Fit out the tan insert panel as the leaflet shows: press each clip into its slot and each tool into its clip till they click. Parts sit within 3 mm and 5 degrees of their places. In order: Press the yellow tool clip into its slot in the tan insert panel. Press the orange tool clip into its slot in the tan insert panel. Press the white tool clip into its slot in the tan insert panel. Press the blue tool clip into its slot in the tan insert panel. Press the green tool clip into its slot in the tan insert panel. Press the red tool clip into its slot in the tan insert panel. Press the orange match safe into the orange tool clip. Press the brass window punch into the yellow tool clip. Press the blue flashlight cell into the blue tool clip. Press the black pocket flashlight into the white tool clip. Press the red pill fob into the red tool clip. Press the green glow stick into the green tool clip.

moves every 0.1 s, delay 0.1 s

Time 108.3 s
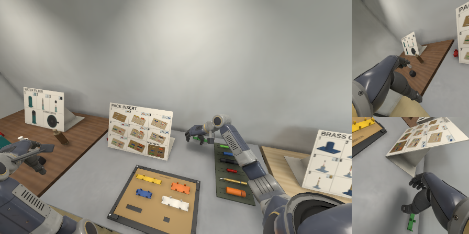C536 R530638376505599513407499537065t515507625i521586625m504587625r488588622l472589609e581614296 L371596315475593528561537430096t515512623i521394624m504394625r487393622l472396602e425627262 E487537

R529503539501501500500
R523507530501501500500
R516510521
R509510510
R503507503501501500500
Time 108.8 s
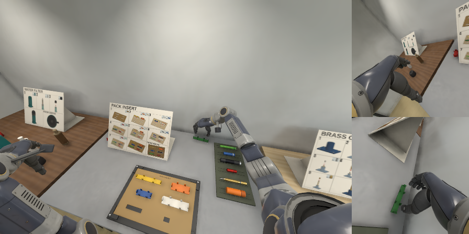C536 R543642395504599512408499539065t515507625i521586625m504587625r488588622l472589609e579603307 L371596315475593528561537430096t515512623i521394624m504394625r487393622l472396602e425627262 E487537

R501504499
hold
hold
hold
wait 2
R499498499
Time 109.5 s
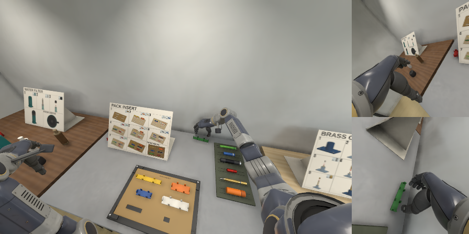C536 R544644396505599513408499540065t515507625i521586625m504587625r488588622l472589609e579604307 L371596315475593528561537430096t515512623i521394624m504394625r487393622l472396602e425627262 E487537

hold
hold
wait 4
R499509498
R499519498
R499520498
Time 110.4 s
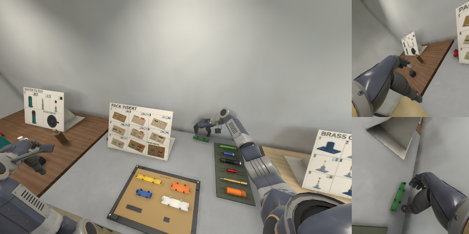C536 R544645396505599513408499540065t515507625i521586625m504587625r488588622l472589609e579604306 L371596315475593528561537430096t515512623i521394624m504394625r487393622l472396602e425627262 E487537

R500516499
R500511499
R499506498
R499502499
R500500499
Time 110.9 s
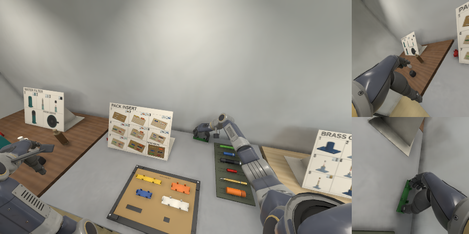C536 R544654395504599513408499540065t515507625i521586625m504587625r488588622l472589609e577607305 L371596315475593528561537430096t515512623i521394624m504394625r487393622l472396602e425627262 E487537

hold
hold
R500500499t500493499i500507500m500507500r500507500l500506498
Rt500483499i500515500m500515500r500515500l500511495
R500501499500500499500t500478497i500517499m500517500r500517499l500513494
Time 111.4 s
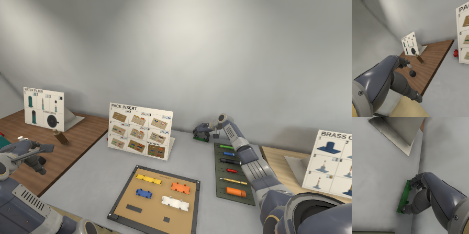C536 R544654396505599513408499540071t515504625i521590626m504591625r487591622l472593608e577607306 L371596315475593528561537430096t515512623i521394624m504394625r487393622l472396602e425627262 E487537

R500502499t500476495i500518498m500512500l500507496
Rt500474492i500520495l499506497
R501503499t500472490i501523493r500502500
R501504499t499471490i501526492
R502504499t499475493i501523493
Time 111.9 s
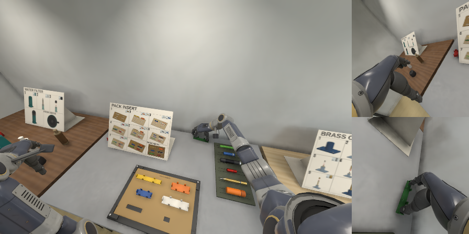C536 R544654396505599513408499540081t516502625i520588629m504606625r487606621l472604603e577607306 L371596315475593528561537430096t515512623i521394624m504394625r487393622l472396602e425627263 E487537

Rt499487497i501516496m500499500
Rt499496499i501511498m500497500
Rt499499500i500509499m500496501
R501505499t499496500i500511498m500498500
R500503499t499491500i500512498m500501500e502497501
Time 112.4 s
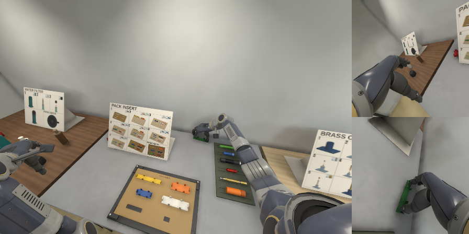C536 R544654396505599513408499540077t517504626i521590628m504603626r487607621l472604603e576607306 L371596315475593528561537430096t515512623i521394624m504394625r487393622l472396602e425627263 E487537

R500496499t499489498i501512497
R500485498t499488498i501512497m500502500
R496472493t499487497i501513497
R490465486t499486497
R481470475500499500500
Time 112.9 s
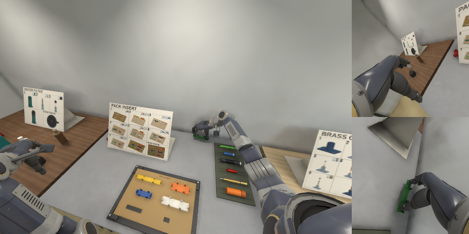C536 R542645394505599513408500540078t516506627i521592628m504605626r487607621l472604603e579605305 L371596315475593528561537430096t515512623i521394624m504394625r487393622l472396602e425627262 E487537

R473481465t499485497i500513497m500501500
R469491460499499500500t499484497
R467497459e500517482
R467499459500499500500
R467500458
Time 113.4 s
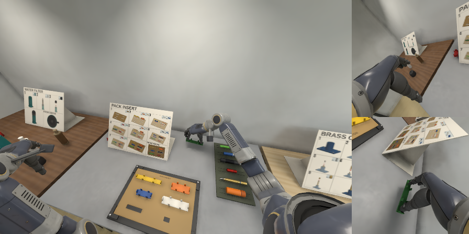C536 R527638374505599513408500538079t516504627i521591628m504605626r487607621l472604603e581613297 L371596315475593528561537430096t515512623i521394624m504394625r487393622l472396602e425627262 E487537

R467500458500498500500
R468499459
R467500459499499500500
R467500459499499501500
R467500459e490510490
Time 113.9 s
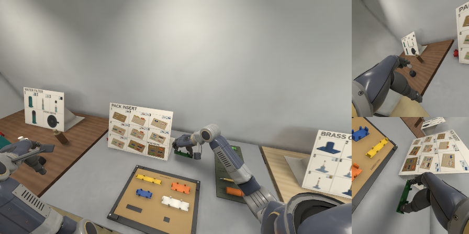C536 R508638351505599513407500536079t516505626i521591628m504605626r487607621l472604603e576623287 L371596315475593528561537430096t515512623i521394624m504394625r487393622l472396602e425627262 E487537

R466500459500498500500
R466500460
R465500461499499500500
R465500461499499500500
R465500462
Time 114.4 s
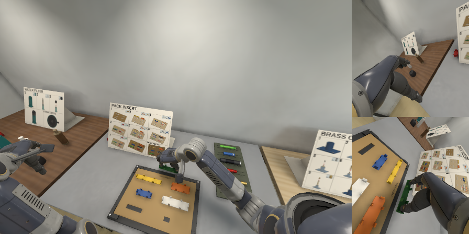C536 R489638329505599513406500534079t516505626i521591628m504605626r487607621l472604603e569628283 L371596315475593528561537430096t515512623i521394624m504394625r487393622l472396602e425627263 E487537

R464499462500499501500
R463499462500498501500
R464500462
R464501463500499500500e477495515
R464503463e475495515
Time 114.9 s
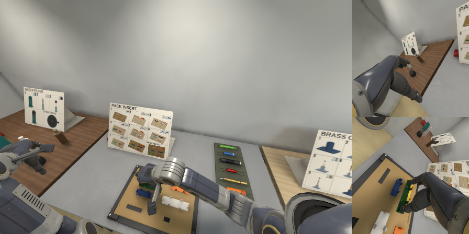C536 R468639308504599513405500532079t516505626i521591628m504605626r487607621l472604603e558629286 L371596315475593528561537430096t515512623i521394624m504394625r487393622l472396602e426627263 E487537

R466505464500499501500
R474510471
R484514481500499501500
R493513491
R498508497
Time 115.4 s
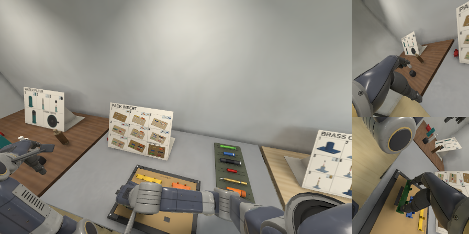C536 R454644293504599513405499531079t516505626i521591628m504605626r487607621l472604603e547628290 L371596315475593528561537430096t515512623i521394624m504394625r487393622l472396602e426627263 E487537

R501504499
hold
hold
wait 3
R502499500
hold
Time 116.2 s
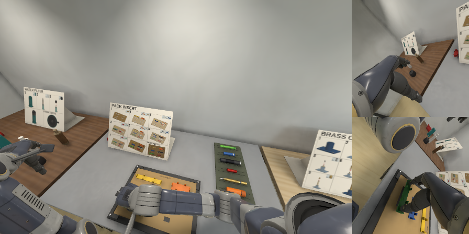C536 R454646293503599513405499531079t516505626i521591628m504605626r487607621l472604603e547629288 L371596315475593528561537430096t515512623i521394624m504394625r487393622l472396602e426627263 E487537

hold
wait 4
R502503499503499499500
R502506498505499499500
R501508498503499499500
R501509498502499500500
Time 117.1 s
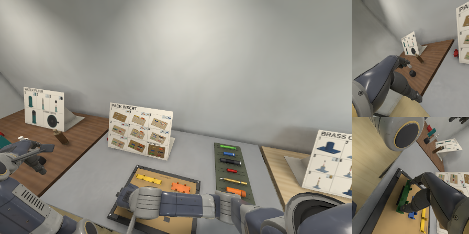C536 R454647293504598517404499530079t516505626i521591628m504605626r487607621l472604603e548629287 L371596315475593528561537430096t515512623i521394624m504394625r487393622l472396602e426627263 E487537

R501507499501500500500
R501504500
R501503500
R501503499
hold
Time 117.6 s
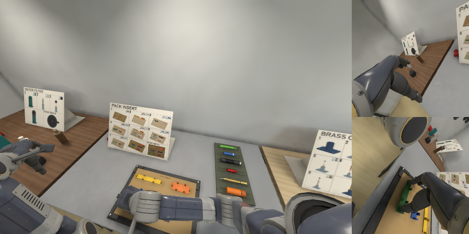C536 R454650293504598518404499529079t516505626i521591628m504605626r487607621l472604603e549630285 L371596315475593528561537430096t515512623i521394624m504394625r487393622l472396602e426627263 E487537

hold
hold
R501502499
R501504499
R502505499
R502505500
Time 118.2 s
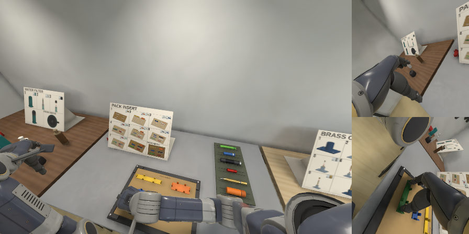C536 R454651293504598518404499529079t516505626i520591628m504605626r487607621l472604603e549630285 L371596315475593528561537430096t515512623i521394624m504394625r487393622l472396602e426627263 E487537

R502505500
hold
R502501500
R502497499
hold
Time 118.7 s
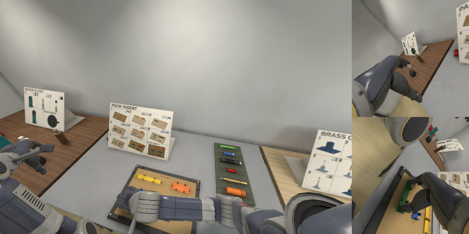C536 R454651294505598518404500529078t516505626i520592628m504605626r487607621l472604603e549630285 L371596315476593528561537430096t515512623i521394624m504394625r487393622l472396602e426627263 E487537

R502497499
hold
hold
R501498499
hold
Rt499489499i500504498m500492500r500485500l501489505
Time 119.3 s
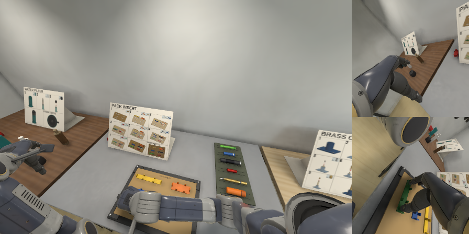C536 R454651293505598518404499529078t516505626i520592628m504605626r487607621l472604603e549630285 L371596315475593528561537430096t515512623i521394624m504394625r487393622l472396602e426627263 E487537

R501500499t499495500i500500498m500491500
R502502499t499502501i500496499m500491500e502499502
R502501499t499507501i500495499m500494500l500498501
R502499500i500496499
hold
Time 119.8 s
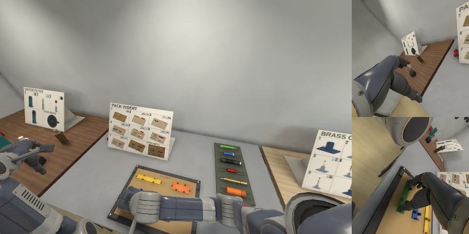C536 R454651293505598518404499529068t515508627i520587627m504594626r487592621l473593607e549630286 L371596315475593528561537430096t515512623i521394624m504394625r487393622l472396602e426627263 E487537

Rt500504500i500498500m500498500r500499500l500499501
Rt500504499i500498500m500498500r500498500l500498501
Rr500497500
Rt501503499i500498500m500498500l500498501
Rt501503498i500497499m500497499r500498500
